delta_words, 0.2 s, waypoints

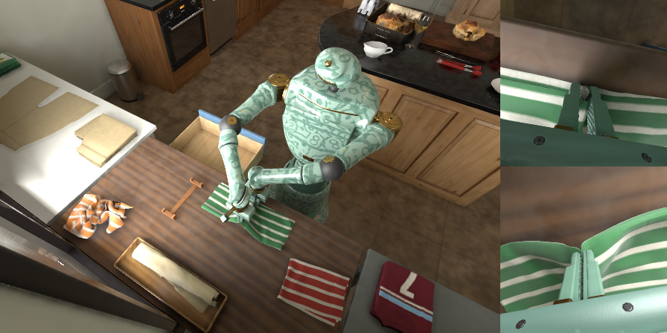R -21 1047 471, 0 100 0, -86 0 51, 2. L 51 1101 584, 1 100 0, 85 -1 -53, 11. Base. Camera 1920, 1 81 58, 100 -2 0

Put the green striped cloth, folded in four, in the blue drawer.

R close 2 L right 0 close 2 B500500500
